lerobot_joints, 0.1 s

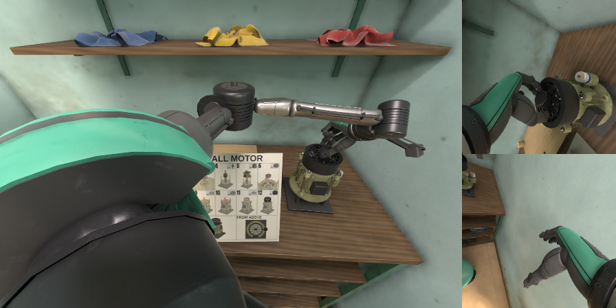R joints 114 105 -59 127 -72 100 -161, 259 -376 481, 0 0 -100, 99 14 0, 96, tips 15 -12 123, 21 106 124, 4 106 125, -13 107 122, -28 104 102. L joints 87 39 -88 89 43 -103 66, 552 268 244, -19 40 -90, -86 -50 -4, 47, tips 14 -16 124, 24 -78 125, 6 -77 125, -10 -40 66, -21 -40 59. Torso joints 414. Base. Head 57 39. Camera 50 72 585, 42 65 -63, 84 -55 -1
{"right_j1.pos": 113.6, "right_j2.pos": 105.0, "right_j3.pos": -59.0, "right_j4.pos": 126.7, "right_j5.pos": -72.0, "right_j6.pos": 99.9, "right_j7.pos": -161.2, "right_grip.pos": 100, "right_thumb_x.pos": 14.9, "right_thumb_y.pos": -12.1, "right_thumb_z.pos": 123.1, "right_index_x.pos": 21.1, "right_index_y.pos": 105.7, "right_index_z.pos": 124.2, "right_middle_x.pos": 3.9, "right_middle_y.pos": 106.3, "right_middle_z.pos": 125.3, "right_ring_x.pos": -12.5, "right_ring_y.pos": 106.7, "right_ring_z.pos": 121.6, "right_little_x.pos": -28.2, "right_little_y.pos": 104.4, "right_little_z.pos": 102.2, "left_j1.pos": 87.1, "left_j2.pos": 38.8, "left_j3.pos": -88.4, "left_j4.pos": 88.6, "left_j5.pos": 43.1, "left_j6.pos": -103.4, "left_j7.pos": 66.3, "left_grip.pos": 48, "left_thumb_x.pos": 14.3, "left_thumb_y.pos": -15.8, "left_thumb_z.pos": 124.0, "left_index_x.pos": 23.5, "left_index_y.pos": -77.5, "left_index_z.pos": 125.4, "left_middle_x.pos": 6.0, "left_middle_y.pos": -77.3, "left_middle_z.pos": 124.8, "left_ring_x.pos": -10.2, "left_ring_y.pos": -40.4, "left_ring_z.pos": 65.8, "left_little_x.pos": -21.5, "left_little_y.pos": -39.6, "left_little_z.pos": 58.8, "t1.pos": 414.3, "forward.pos": 0.0, "left.pos": 0.0, "turn_left.pos": 0.0, "pan.pos": 56.9, "tilt.pos": 39.0}

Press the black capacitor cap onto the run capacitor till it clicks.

{"right_j1.pos": 113.6, "right_j2.pos": 105.0, "right_j3.pos": -59.0, "right_j4.pos": 126.7, "right_j5.pos": -71.9, "right_j6.pos": 99.9, "right_j7.pos": -161.2, "right_grip.pos": 100, "right_thumb_x.pos": 14.9, "right_thumb_y.pos": -12.0, "right_thumb_z.pos": 123.1, "right_index_x.pos": 21.1, "right_index_y.pos": 105.6, "right_index_z.pos": 124.3, "right_middle_x.pos": 3.9, "right_middle_y.pos": 106.3, "right_middle_z.pos": 125.3, "right_ring_x.pos": -12.6, "right_ring_y.pos": 106.7, "right_ring_z.pos": 121.6, "right_little_x.pos": -28.2, "right_little_y.pos": 104.3, "right_little_z.pos": 102.2, "left_j1.pos": 87.7, "left_j2.pos": 35.6, "left_j3.pos": -89.7, "left_j4.pos": 85.0, "left_j5.pos": 43.1, "left_j6.pos": -105.7, "left_j7.pos": 63.4, "left_grip.pos": 48, "left_thumb_x.pos": 14.4, "left_thumb_y.pos": -15.9, "left_thumb_z.pos": 124.0, "left_index_x.pos": 24.3, "left_index_y.pos": -78.3, "left_index_z.pos": 125.2, "left_middle_x.pos": 6.0, "left_middle_y.pos": -77.8, "left_middle_z.pos": 124.7, "left_ring_x.pos": -10.3, "left_ring_y.pos": -40.1, "left_ring_z.pos": 65.6, "left_little_x.pos": -21.5, "left_little_y.pos": -38.8, "left_little_z.pos": 59.3, "t1.pos": 414.3, "forward.pos": 0.0, "left.pos": 0.0, "turn_left.pos": 0.0, "pan.pos": 56.8, "tilt.pos": 39.0}
